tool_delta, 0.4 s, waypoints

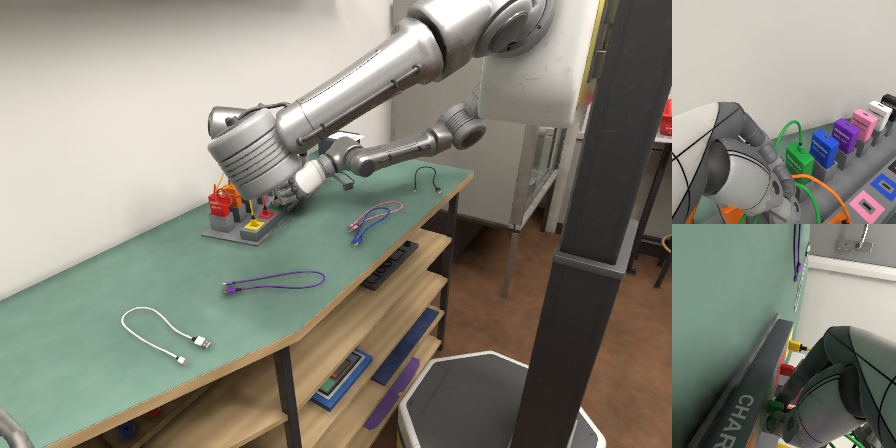R -183 500 1069, -85 47 22, -28 -6 -96, 0, tips 17 42 134, 17 63 135, 7 49 68, -11 47 60. L -230 402 1071, 39 82 43, 74 0 -67, 0, tips 19 -47 124, 19 -58 125, 7 -48 67, -11 -47 60. Base. Camera 1373, -2 48 88, 100 4 0

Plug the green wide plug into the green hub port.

R500500501500501501511t499490500i499508500m500498507r500498507 L500500500499500501500t505467477i507531475m500500500r500500500 B500500500
